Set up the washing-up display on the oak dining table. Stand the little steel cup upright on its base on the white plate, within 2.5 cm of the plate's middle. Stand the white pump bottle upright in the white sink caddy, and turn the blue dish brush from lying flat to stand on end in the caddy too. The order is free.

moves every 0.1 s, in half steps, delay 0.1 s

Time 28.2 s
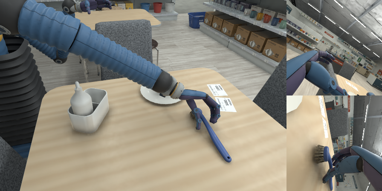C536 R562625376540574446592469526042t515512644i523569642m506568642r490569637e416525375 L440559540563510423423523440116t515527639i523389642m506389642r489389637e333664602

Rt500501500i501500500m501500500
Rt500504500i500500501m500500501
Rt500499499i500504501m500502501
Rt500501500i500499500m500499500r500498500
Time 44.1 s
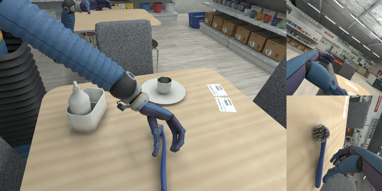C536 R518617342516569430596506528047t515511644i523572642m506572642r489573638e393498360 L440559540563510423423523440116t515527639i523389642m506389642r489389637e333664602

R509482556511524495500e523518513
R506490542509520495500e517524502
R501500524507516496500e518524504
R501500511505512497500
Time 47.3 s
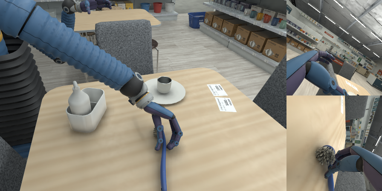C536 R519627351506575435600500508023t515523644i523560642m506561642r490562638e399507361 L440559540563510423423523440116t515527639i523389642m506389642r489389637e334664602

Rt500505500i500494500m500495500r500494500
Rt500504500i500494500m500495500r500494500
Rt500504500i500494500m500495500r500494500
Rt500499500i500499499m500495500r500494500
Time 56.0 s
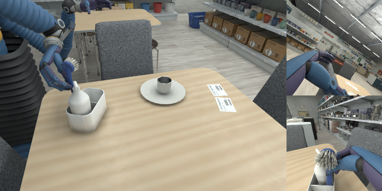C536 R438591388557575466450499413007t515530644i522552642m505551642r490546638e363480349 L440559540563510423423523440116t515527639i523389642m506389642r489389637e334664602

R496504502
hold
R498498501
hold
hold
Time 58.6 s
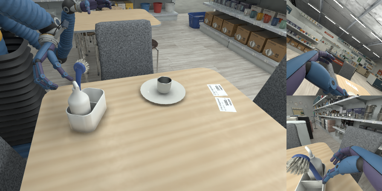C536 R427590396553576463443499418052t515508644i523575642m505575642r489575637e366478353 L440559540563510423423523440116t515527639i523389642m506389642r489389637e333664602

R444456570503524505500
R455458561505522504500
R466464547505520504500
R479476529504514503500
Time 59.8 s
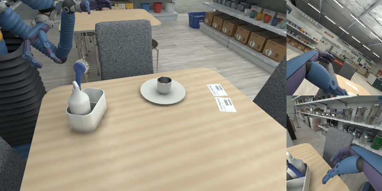C536 R412580413540580455426499433052t515508644i523575642m505575642r489575637e369469365 L440559540563510423423523440116t515527639i523389642m506389642r489389637e334664602

hold
hold
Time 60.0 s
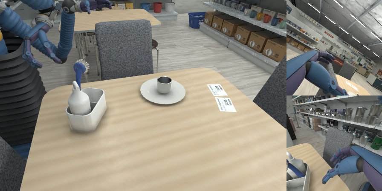C536 R412580413540580455426499433052t515508644i523575642m505575642r489575637e369469365 L440559540563510423423523440116t515527639i523389642m506389642r489389637e334664602

hold
hold
hold
hold
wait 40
done
